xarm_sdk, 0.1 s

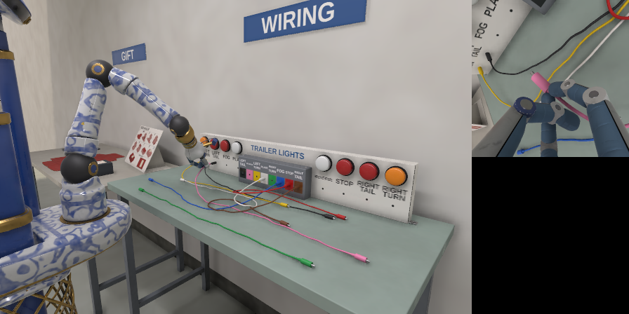R 515 -140 118, 64 15 -75, -74 -15 -66, 12, tips 0 26 111, 8 1 143, -7 1 143. Base. Camera -343 -999 426, 76 61 -22, 62 -78 -1
arm.set_servo_cartesian([514.6, -139.9, 117.6, -139.0, 0.6, -77.8])
arm.set_gripper_position(71)
arm.move_thumb(0.0, 25.8, 111.5)
arm.move_index(8.3, 1.4, 142.7)
arm.move_middle(-7.3, 1.0, 142.9)
base.move(0.0, 0.0, 0.0)

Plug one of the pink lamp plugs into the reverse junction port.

arm.set_servo_cartesian([529.5, -157.6, 113.0, -139.0, 0.4, -87.2])
arm.set_gripper_position(86)
arm.move_index(-9.2, -0.2, 132.4)
arm.move_middle(10.2, -0.6, 132.6)
base.move(0.2, 0.0, 0.0)
